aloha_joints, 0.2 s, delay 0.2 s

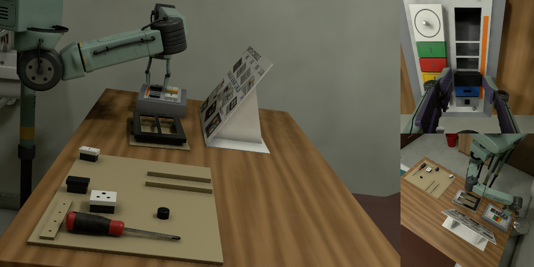R joints -32 108 -88 85 -73 94 10, 367 544 81, 1 0 -100, -96 -29 -1, 51. Torso joints 584. Base. Camera 939 -1144 454, -21 93 -29, 96 26 14
[-0.550, 1.884, -1.535, 1.480, -1.268, 1.632, 0.178, 0.43, 0.584, 0.000, 0.000, 0.000]

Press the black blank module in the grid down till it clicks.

[-0.552, 1.895, -1.526, 1.469, -1.259, 1.645, 0.173, 0.42, 0.584, 0.000, 0.000, 0.000]
